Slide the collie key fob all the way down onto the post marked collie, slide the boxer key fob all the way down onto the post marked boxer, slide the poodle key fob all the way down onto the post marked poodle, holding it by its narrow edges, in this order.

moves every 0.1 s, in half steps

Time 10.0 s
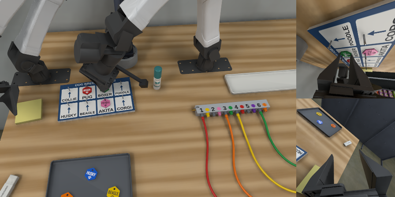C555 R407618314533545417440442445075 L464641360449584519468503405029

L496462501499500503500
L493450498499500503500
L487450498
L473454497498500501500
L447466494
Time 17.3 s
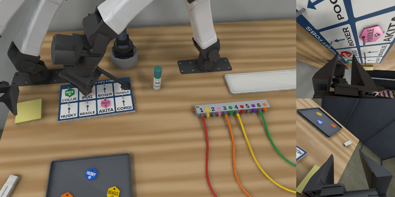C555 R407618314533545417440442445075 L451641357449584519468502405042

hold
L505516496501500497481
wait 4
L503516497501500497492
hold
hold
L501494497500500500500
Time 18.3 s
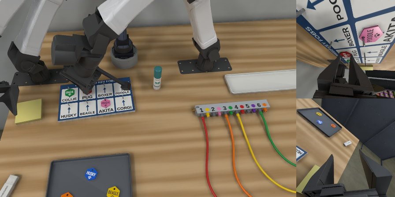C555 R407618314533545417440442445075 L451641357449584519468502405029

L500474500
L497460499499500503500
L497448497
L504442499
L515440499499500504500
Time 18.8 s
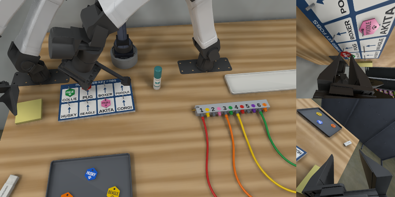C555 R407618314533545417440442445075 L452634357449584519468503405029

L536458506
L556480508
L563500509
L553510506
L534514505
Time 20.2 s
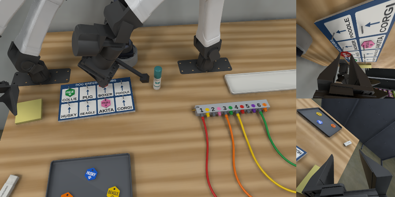C555 R407618314533545417440442445075 L465634359449584519468502405029

L503506501500504500500
L503512501
L504516501
L504522501
L504522501
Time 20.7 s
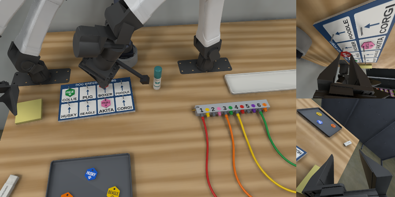C555 R407618314533545417440442445075 L465636359449584519467502406029

L504518499
hold
hold
L501518502501500497500
L499526504
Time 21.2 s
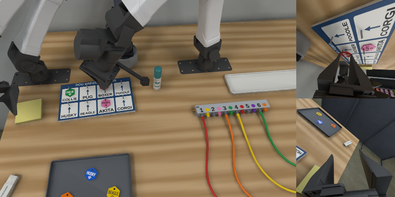C555 R407618314533545417440442445075 L465638359449584520467502406029

L501528504
L503524501
L504520499
L503518497
L504514499
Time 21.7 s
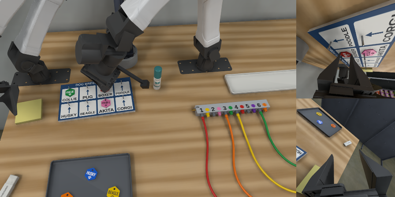C555 R407618314533545417440442445075 L465641359449584519467502406029

hold
hold
L504512499501500497513
hold
L504512501501500497500
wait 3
L500492500500500500500
L497474499
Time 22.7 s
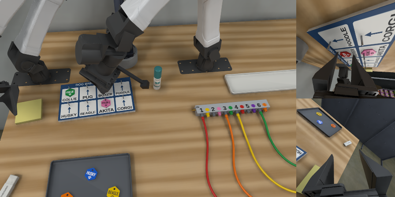C555 R407618314533545417440442445075 L465641359449584520467502406042

L499460496499500503500
L494450496
L495446491498496505500
L495450485497488503500
L498466484498478501500
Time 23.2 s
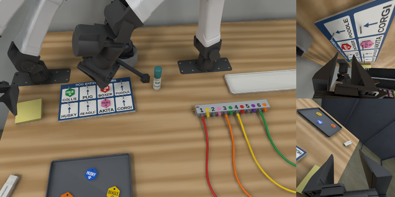C555 R407618314533545417440442445075 L465633358449584518470502405042

L500480481500468500500
L498484475500462500500
L494484472501460502500
L494488472500460500500
L494492470500460500500
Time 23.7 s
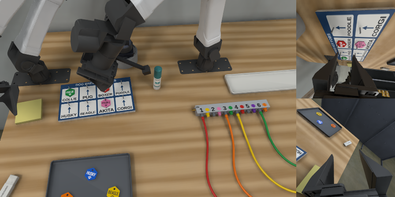C555 R407618314533545417440442445075 L466632354448585505498504400042

L492492471500458500500
L492494471500460500500
L492496471502460499500
L494502470501460497500
L498506471501460497500
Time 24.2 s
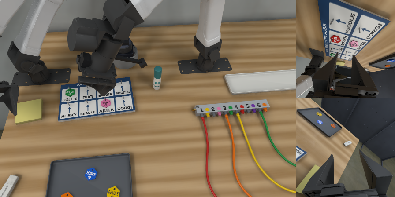C555 R407618314533545417440442445075 L465631349451587489531505405042

L501506474502460495500
L501506474501460497500
L499506473501460497500
L498508475501464497500
L497508480501472497500
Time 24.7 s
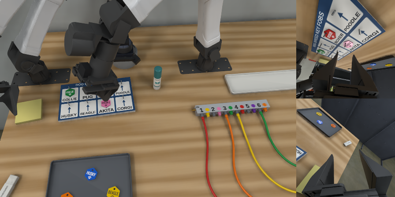C555 R407618314533545417440442445075 L466633344459588476559506420042

L502512487501480497500
L503514490501488497500
L502512493
hold
hold
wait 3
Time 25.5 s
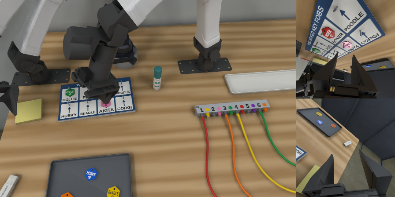C555 R407618314533545417440442445075 L466634343462589474566506425042

L500516500499498498500
L499528504499500498500
L501538504499500496500
L501540504
L502536506
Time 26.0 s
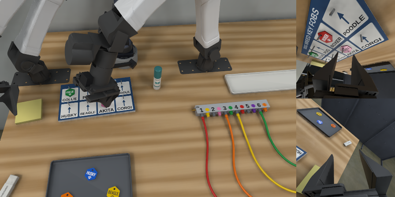C555 R407618314533545417440442445075 L465639343463589473566505425042

L502530506
L502524506
L501522504
hold
hold
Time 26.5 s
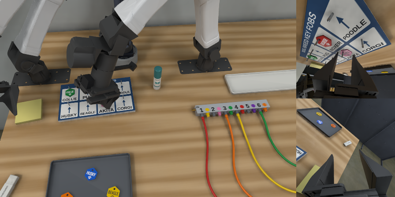C555 R407618314533545417440442445075 L465642343462589473565505425042

L504516505501500497481
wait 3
L506516504501500497492
hold
hold
L501496502500500500500
L499476498
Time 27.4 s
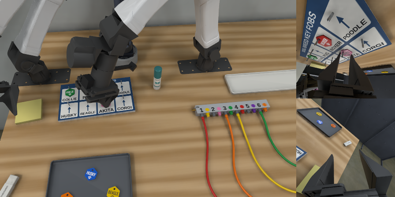C555 R407618314533545417440442445075 L465641343462588473566505425029

L497462499499500503500
L496450499
L501442508
L507442521
L528460547
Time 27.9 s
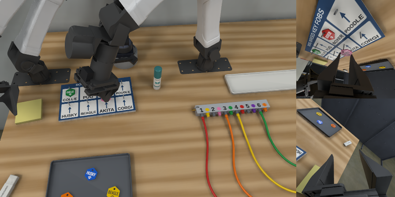C555 R407618314533545417440442445075 L467633345462588473566505425029

L543482572500500500500
L553502577
L548512561
L534518541
L520518525498498501500
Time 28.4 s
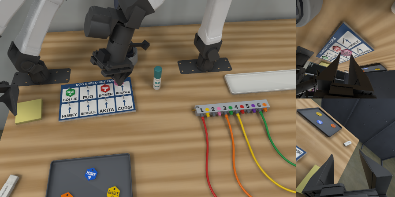C555 R407618314533545417440442445075 L476633359462589473565505425029

L509510512
hold
hold
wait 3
L500504506501500502500
L501510508502502499500
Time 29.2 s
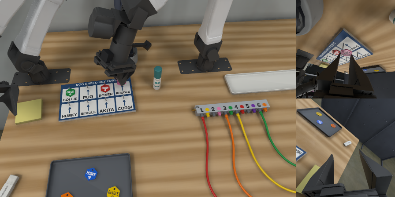C555 R407618314533545417440442445075 L477635361463589473566505425029

L500512506
L499512503
L501518504
L504522505501500497500
L506520504
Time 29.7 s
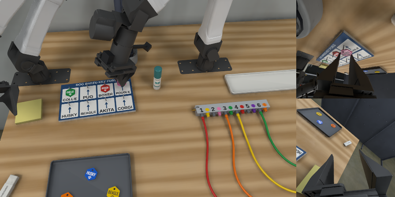C555 R407618314533545417440442445075 L477637361462589473566505425029

hold
hold
L501508504
L501510504
L501516502
L501520502499502498500
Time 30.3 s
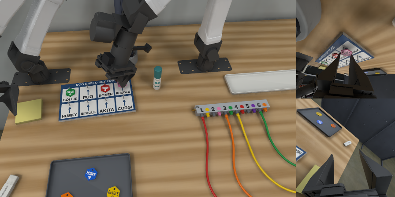C555 R407618314533545417440442445075 L477639361463589473566505425029

L501524502
L503524501
L503520501
L501516504
hold
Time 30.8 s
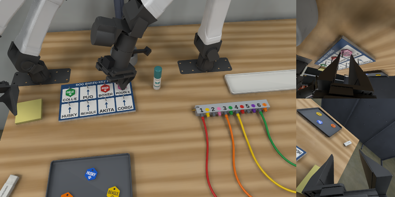C555 R407618314533545417440442445075 L477641361462589473565505424029

hold
L503510503501500497500
hold
L503510503501500497513
hold
L503510503
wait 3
L502492499500500500500
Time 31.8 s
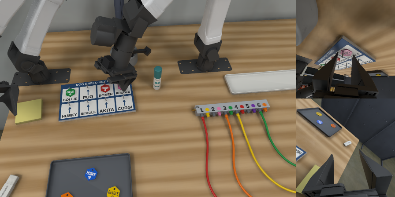C555 R407618314533545417440442445075 L477641361462589473566505425042

L499474496498498501500
L495456498499500503500
L492440495
L492430501
L498426505
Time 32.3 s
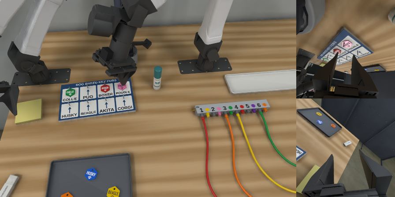C555 R407618314533545417440442445075 L477632361462589473566505425042

L505426507
L507426508
L507432508
L505440507
L504456505
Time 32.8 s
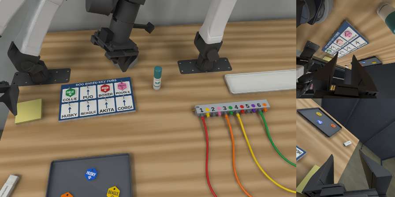C555 R407618314533545417440442445075 L479618363462589473565505425042

L501470502
hold
L498486501
hold
hold
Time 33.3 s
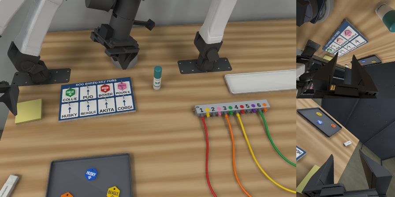C555 R407618314533545417440442445075 L479616363462589473565505425042

hold
hold
hold
hold
hold
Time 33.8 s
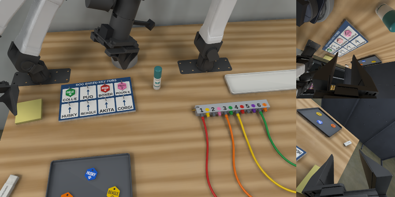C555 R407618314533545417440442445075 L479616363462589473565505425042

done
